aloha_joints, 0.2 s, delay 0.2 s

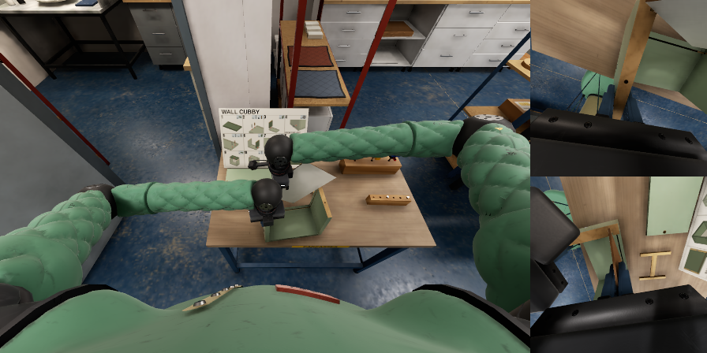R joints 70 37 -98 125 65 -86 -7, 534 -49 216, 1 -4 -100, 99 14 0, 2. L joints 45 32 -85 129 47 -98 101, 425 -5 154, 0 0 -100, 14 -99 0, 16. Torso joints 889. Base. Head 0 54. Camera 136 -1 857, 57 0 -82, 0 -100 0
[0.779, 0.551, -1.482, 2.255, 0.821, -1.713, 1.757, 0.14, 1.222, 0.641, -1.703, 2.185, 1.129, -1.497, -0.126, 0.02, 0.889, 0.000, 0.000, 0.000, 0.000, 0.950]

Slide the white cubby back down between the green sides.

[0.771, 0.559, -1.481, 2.256, 0.812, -1.694, 1.758, 0.00, 1.211, 0.723, -1.628, 2.232, 1.195, -1.364, -0.193, 0.00, 0.891, 0.000, 0.000, 0.000, 0.000, 0.950]
